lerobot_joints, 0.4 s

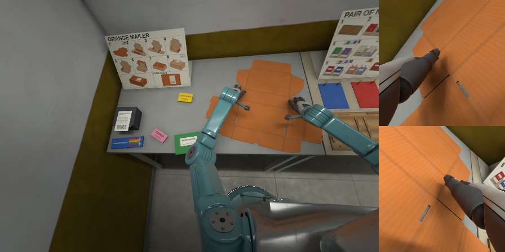R joints 46 21 -55 94 12 -88 67, 532 -128 816, -7 2 -100, 96 -28 -7, 30, tips 55 104 74, 27 143 97, 5 154 101. L joints 50 17 -39 70 30 -66 12, 619 159 816, -7 3 -100, -96 29 7, 29, tips 55 -104 74, 26 -142 99, 5 -154 101. Torso joints 305. Base. Camera 149 251 1648, 37 16 -91, 5 -99 -15
{"right_j1.pos": 46.0, "right_j2.pos": 21.1, "right_j3.pos": -54.9, "right_j4.pos": 94.1, "right_j5.pos": 12.5, "right_j6.pos": -88.3, "right_j7.pos": 67.1, "right_grip.pos": 31, "right_thumb_x.pos": 55.4, "right_thumb_y.pos": 103.8, "right_thumb_z.pos": 74.1, "right_index_x.pos": 26.8, "right_index_y.pos": 143.2, "right_index_z.pos": 97.2, "right_middle_x.pos": 5.1, "right_middle_y.pos": 154.3, "right_middle_z.pos": 101.1, "left_j1.pos": 50.3, "left_j2.pos": 17.2, "left_j3.pos": -38.8, "left_j4.pos": 70.1, "left_j5.pos": 30.0, "left_j6.pos": -65.7, "left_j7.pos": 12.0, "left_grip.pos": 30, "left_thumb_x.pos": 55.3, "left_thumb_y.pos": -103.9, "left_thumb_z.pos": 74.2, "left_index_x.pos": 26.2, "left_index_y.pos": -142.0, "left_index_z.pos": 99.0, "left_middle_x.pos": 5.1, "left_middle_y.pos": -154.1, "left_middle_z.pos": 101.2, "t1.pos": 304.9, "forward.pos": 0.0, "left.pos": 0.0, "turn_left.pos": 0.0}

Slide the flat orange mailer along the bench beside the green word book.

{"right_j1.pos": 42.8, "right_j2.pos": 26.3, "right_j3.pos": -57.0, "right_j4.pos": 104.4, "right_j5.pos": 14.3, "right_j6.pos": -88.7, "right_j7.pos": 65.6, "right_grip.pos": 30, "right_thumb_x.pos": 55.1, "right_thumb_y.pos": 103.8, "right_thumb_z.pos": 74.2, "right_index_x.pos": 26.5, "right_index_y.pos": 143.2, "right_index_z.pos": 97.2, "right_middle_x.pos": 4.6, "right_middle_y.pos": 151.0, "right_middle_z.pos": 104.3, "left_j1.pos": 37.6, "left_j2.pos": 24.3, "left_j3.pos": -37.3, "left_j4.pos": 94.2, "left_j5.pos": 22.7, "left_j6.pos": -75.3, "left_j7.pos": 26.9, "left_grip.pos": 30, "left_thumb_x.pos": 56.1, "left_thumb_y.pos": -104.3, "left_thumb_z.pos": 74.5, "left_index_x.pos": 27.5, "left_index_y.pos": -144.0, "left_index_z.pos": 94.0, "left_middle_x.pos": 5.1, "left_middle_y.pos": -150.9, "left_middle_z.pos": 104.4, "t1.pos": 304.9, "forward.pos": 0.0, "left.pos": 0.1, "turn_left.pos": 0.0}
